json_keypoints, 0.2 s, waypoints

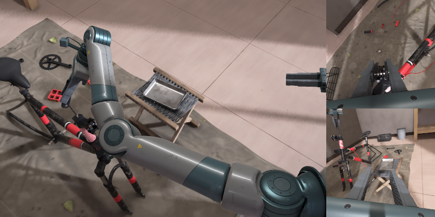R 649 -88 586, 33 91 -26, 85 -41 -33, 45. L 562 803 698, -21 57 -79, 97 5 -22, 28. Camera -166 537 1596, 58 -7 -81, -11 -99 1
{"right": {"points": [609.2, -196.3, 617.3, 621.8, -74.3, 597.0, 676.9, -100.8, 575.6]}, "left": {"points": [587.7, 734.7, 793.7, 585.7, 804.3, 693.0, 538.9, 801.9, 703.7]}}

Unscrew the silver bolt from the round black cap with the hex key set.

{"right": {"points": [609.3, -196.3, 617.2, 621.8, -74.3, 597.0, 676.9, -100.6, 575.6]}, "left": {"points": [610.2, 735.5, 788.8, 574.2, 802.6, 695.5, 555.7, 797.3, 701.0]}}
